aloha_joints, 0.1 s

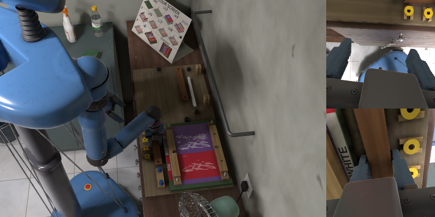R joints 3 -12 113 -4 -104 122, 345 -245 30, -5 -7 -100, -81 58 0, 39. L joints -45 -22 128 0 -71 0, 320 -24 107, 40 -40 -82, -71 -70 -1, 94. Torso joints 827. Base. Camera -343 -992 1547, 45 45 -77, 71 -71 0
[-0.787, -0.389, 2.231, -0.003, -1.239, -0.005, 1.00, 0.050, -0.217, 1.980, -0.076, -1.808, 2.127, 0.41, 0.827, 0.000, 0.000, 0.000]

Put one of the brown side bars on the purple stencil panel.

[-0.786, -0.389, 2.230, -0.003, -1.239, -0.006, 1.00, 0.050, -0.217, 1.979, -0.076, -1.807, 2.127, 0.28, 0.827, 0.000, 0.000, 0.000]
